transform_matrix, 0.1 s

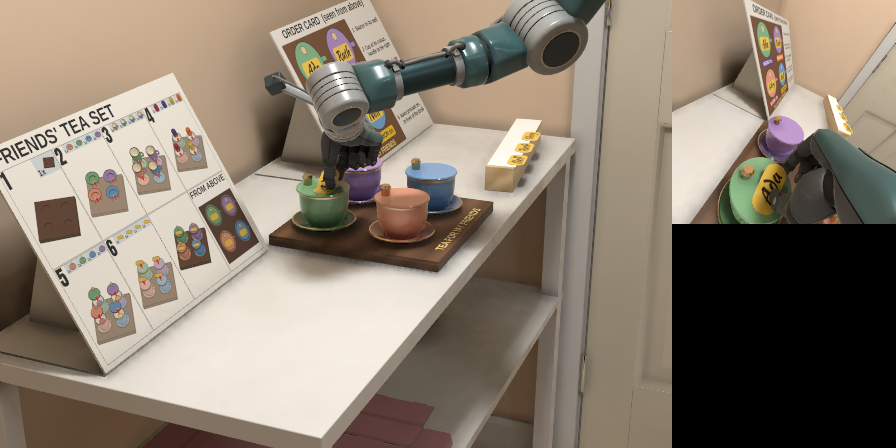R 550 -137 880, 23 -18 -96, -17 -97 14, 6, tips 16 33 123, 15 64 125, 7 43 74, -9 40 66, -21 39 59. Base. Camera 141 1422 1433, 24 -90 -36, -97 -25 -2
matrix: 0.958 -0.170 0.231 0.550 -0.129 -0.975 -0.182 -0.137 0.256 0.144 -0.956 0.880; gripper: 0.006; thumb: 0.016 0.033 0.123; index: 0.015 0.064 0.125; middle: 0.007 0.043 0.074; ring: -0.009 0.040 0.066; little: -0.021 0.039 0.059
base: 0.000 0.000 0.000

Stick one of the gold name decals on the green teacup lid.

matrix: 0.958 -0.170 0.230 0.549 -0.129 -0.975 -0.182 -0.139 0.255 0.145 -0.956 0.877; gripper: 0.017; thumb: 0.015 0.022 0.125; index: 0.014 0.069 0.126; middle: 0.007 0.043 0.075; ring: -0.010 0.040 0.067
